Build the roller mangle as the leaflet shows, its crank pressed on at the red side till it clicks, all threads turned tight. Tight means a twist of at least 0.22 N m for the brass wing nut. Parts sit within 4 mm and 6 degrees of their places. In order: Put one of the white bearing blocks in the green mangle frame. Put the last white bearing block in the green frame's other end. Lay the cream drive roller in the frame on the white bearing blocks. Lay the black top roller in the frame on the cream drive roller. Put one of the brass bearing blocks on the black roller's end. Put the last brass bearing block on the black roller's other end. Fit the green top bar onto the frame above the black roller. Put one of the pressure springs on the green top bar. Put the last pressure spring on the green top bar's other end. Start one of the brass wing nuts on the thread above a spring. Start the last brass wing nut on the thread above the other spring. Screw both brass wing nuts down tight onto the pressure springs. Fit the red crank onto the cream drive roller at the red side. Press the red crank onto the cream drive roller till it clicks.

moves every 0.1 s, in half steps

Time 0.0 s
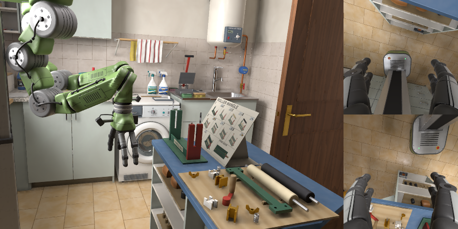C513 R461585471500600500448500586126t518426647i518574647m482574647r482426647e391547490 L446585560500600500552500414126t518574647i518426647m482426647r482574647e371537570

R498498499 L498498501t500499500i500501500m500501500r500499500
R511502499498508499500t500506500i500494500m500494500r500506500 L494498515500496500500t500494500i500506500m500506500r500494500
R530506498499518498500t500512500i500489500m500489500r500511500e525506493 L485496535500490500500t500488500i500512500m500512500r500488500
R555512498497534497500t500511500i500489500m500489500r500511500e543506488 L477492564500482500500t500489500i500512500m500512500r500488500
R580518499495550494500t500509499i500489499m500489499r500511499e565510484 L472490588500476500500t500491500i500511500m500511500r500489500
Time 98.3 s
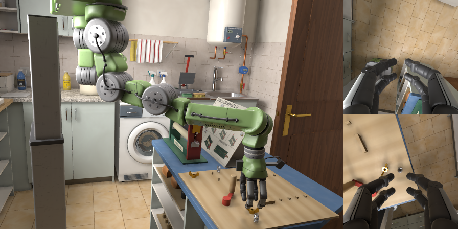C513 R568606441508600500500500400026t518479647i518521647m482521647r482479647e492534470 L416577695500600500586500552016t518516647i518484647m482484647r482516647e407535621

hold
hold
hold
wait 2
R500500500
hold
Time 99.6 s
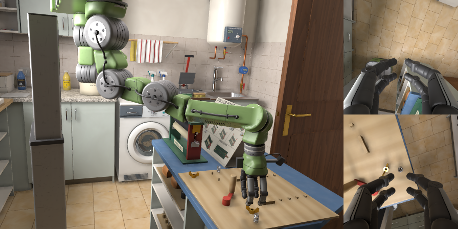C513 R568602442509600500499500400026t518479647i518521647m482521647r482479647e491531470 L416573695500600500586500552016t518516647i518484647m482484647r482516647e407531621

R496464499e502462500 L496464499e500462502
R498476500e502476500 L498476500e500478500
Le500494502
hold
hold
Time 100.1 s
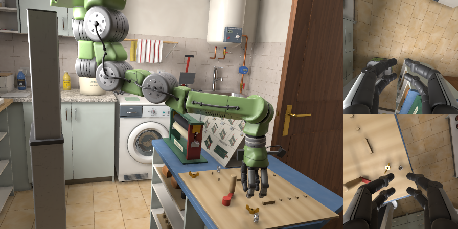C513 R568597442509600500499500400026t518479647i518521647m482521647r482479647e491525470 L416568695500600500586500552016t518516647i518484647m482484647r482516647e407526621

hold
hold
R498516500 L496498497
R502536500
R502544500500498500500
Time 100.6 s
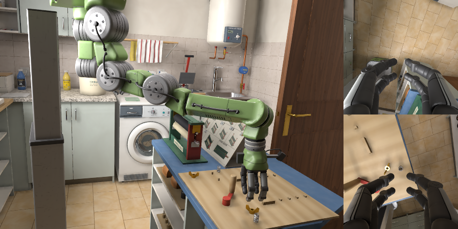C513 R568601442508600500499500400026t518479647i518521647m482521647r482479647e492527470 L416568695500600500586500552016t518516647i518484647m482484647r482516647e407526621

R502538500
R500532500
R500522498
R498510500
hold
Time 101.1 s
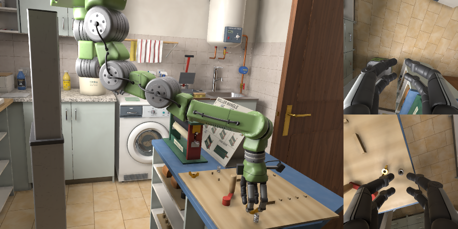C513 R569609442508600500500500400026t518479647i518521647m482521647r482479647e494529469 L416568695500600500586500552016t518516647i518484647m482484647r482516647e407526621

R498498500
hold
hold
hold
R498514498500502500500
R498530498500504500500
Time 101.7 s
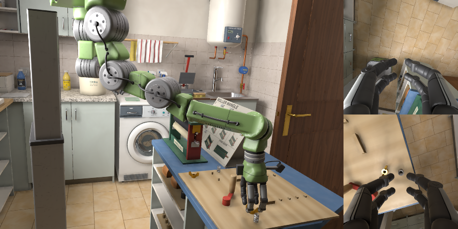C513 R569611442509600500500500400026t518479647i518521647m482521647r482479647e494529469 L416568695500600500586500552016t518516647i518484647m482484647r482516647e407526621

R498534498
R498534500t500504500i500496500m500497500r500503500
R498528500t500506500i500494500m500494500r500505500
R496520499t500506500r500505500
R498508500t500502499i500498499m500498499r500502499
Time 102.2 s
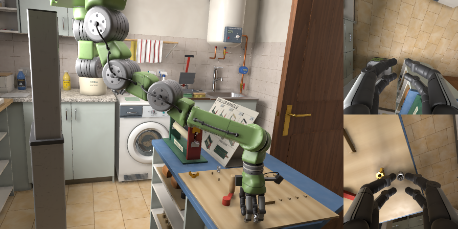C513 R569619442508600500498500400016t518484647i518516647m482516647r482483647e496531468 L416568695500600500586500552016t518516647i518484647m482484647r482516647e407526621

Rt500505498i500493498m500493498r500507498
R498498500t500509497i500488496m500489496r500512496
Rt500510496i500486494m500487495r500514495
Ri500487495r500510496
Rt500508497m500495498r500504498
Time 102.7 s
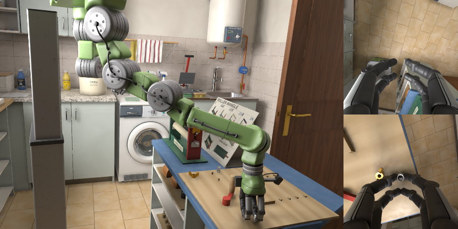C513 R569619442508600500498500400011t518487646i518513646m482506643r482494643e496531468 L416568695500600500586500552016t518516647i518484647m482484647r482516647e407526621

R498494500t500507498i500490497m500498500r500501500
R498476500
R498454502i500491497m500499500
R495438515500502500500t500505498i500493497m500501500r500499500
R490434533t500504499i500494498m500502501r500498501
